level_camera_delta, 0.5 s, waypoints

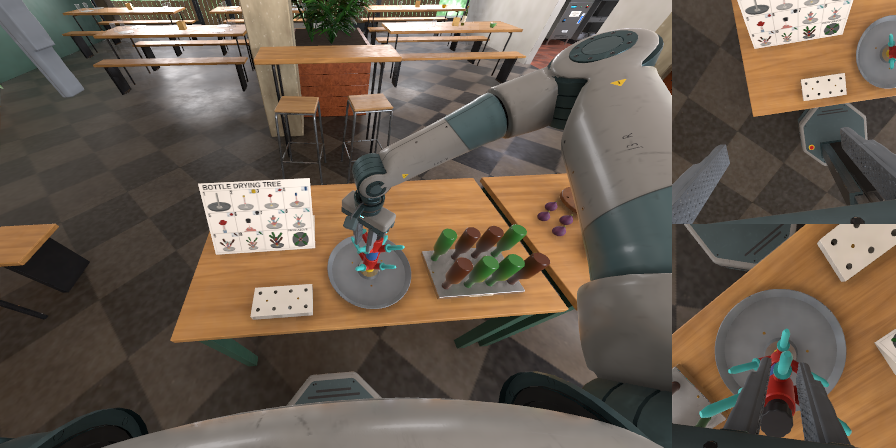R 83 545 378, 4 100 5, -76 -1 65, 30. L -385 96 289, 0 100 0, 100 0 7, 128. Base. Camera 819, 0 77 64, 100 0 0

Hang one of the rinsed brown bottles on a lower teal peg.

R599436497486508517539 L501500500500500500500
